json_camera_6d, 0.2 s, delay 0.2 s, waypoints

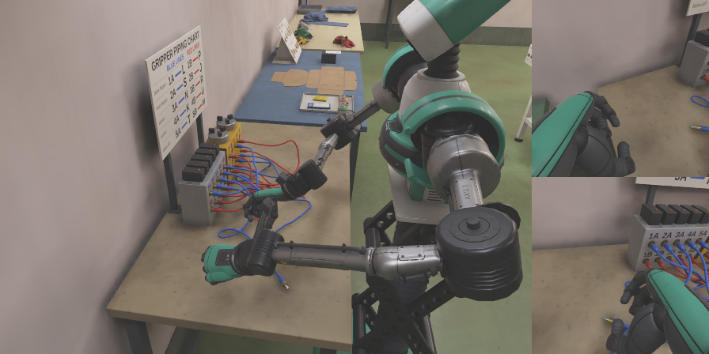R -29 136 1114, -33 93 15, -74 -36 57, 13, tips 17 28 106, 18 67 108, 6 43 74, -10 41 66, -21 39 60. L -81 201 889, 10 48 87, 98 11 -17, 13, tips 18 -28 106, 17 -67 108, 6 -43 74, -10 -40 66, -22 -39 60. Base. Camera 818, 0 -85 -53
{"right": {"position": [-0.029, 0.136, 1.114], "rotation": [-0.583, -0.080, -0.809, -0.741, -0.356, 0.569], "gripper": 0.013, "thumb": [0.017, 0.028, 0.106], "index": [0.018, 0.067, 0.108], "middle": [0.006, 0.043, 0.074], "ring": [-0.010, 0.041, 0.066], "little": [-0.021, 0.039, 0.060]}, "left": {"position": [-0.081, 0.201, 0.889], "rotation": [0.176, -0.872, 0.457, 0.980, 0.108, -0.170], "gripper": 0.013, "thumb": [0.018, -0.028, 0.106], "index": [0.017, -0.067, 0.108], "middle": [0.006, -0.043, 0.074], "ring": [-0.010, -0.040, 0.066], "little": [-0.022, -0.039, 0.060]}, "base": [0.000, 0.000, 0.000]}

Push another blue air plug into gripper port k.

{"right": {"position": [-0.036, 0.187, 1.167], "rotation": [-0.558, -0.064, -0.828, -0.768, -0.339, 0.544], "gripper": 0.012, "thumb": [0.017, 0.029, 0.106], "index": [0.018, 0.067, 0.108], "middle": [0.006, 0.043, 0.074], "ring": [-0.010, 0.041, 0.066], "little": [-0.021, 0.039, 0.059]}, "left": {"position": [-0.080, 0.200, 0.890], "rotation": [0.182, -0.871, 0.455, 0.978, 0.114, -0.174], "gripper": 0.014, "thumb": [0.018, -0.028, 0.106], "index": [0.017, -0.067, 0.108], "middle": [0.006, -0.043, 0.075], "ring": [-0.010, -0.040, 0.066], "little": [-0.021, -0.040, 0.059]}, "base": [0.000, 0.000, 0.000]}
